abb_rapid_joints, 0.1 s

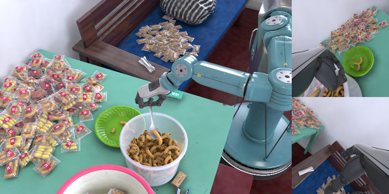R joints 111 8 -77 88 61 -97 75, 567 25 281, 0 0 -100, 100 0 0, 96, tips 15 -12 123, 21 106 124, 4 106 125. L joints 76 107 -67 111 72 -55 42, 427 571 176, 0 0 -100, -89 -46 0, 0, tips 18 -37 106, 19 -55 107, 7 -44 70. Torso joints 208. Camera 160 1269 1085, 25 -61 -75, -93 -38 1
T_ROB_R: MoveAbsJ [110.8,7.6,-77.2,87.8,60.9,-96.5,75.2], vmax, fine, tool0;
T_ROB_R: g_MoveTo 96.0;
T_ROB_R: Set_thumb [15.0,-12.0,123.1];
T_ROB_R: Set_index [21.2,105.6,124.3];
T_ROB_R: Set_middle [4.0,106.3,125.3];
T_ROB_L: MoveAbsJ [76.2,106.6,-67.1,111.4,72.3,-55.2,41.8], vmax, fine, tool0;
T_ROB_L: g_MoveTo 0.0;
T_ROB_L: Set_thumb [17.8,-36.8,106.0];
T_ROB_L: Set_index [19.4,-54.6,107.0];
T_ROB_L: Set_middle [6.6,-43.7,70.2];
Set_torso [207.8];

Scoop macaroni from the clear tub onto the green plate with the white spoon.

T_ROB_L: MoveAbsJ [75.9,99.9,-62.1,109.5,68.4,-64.5,44.9], vmax, fine, tool0;
T_ROB_L: Set_thumb [18.5,-39.6,104.8];
T_ROB_L: Set_index [19.4,-52.4,105.9];
T_ROB_L: Set_middle [6.6,-43.8,69.5];
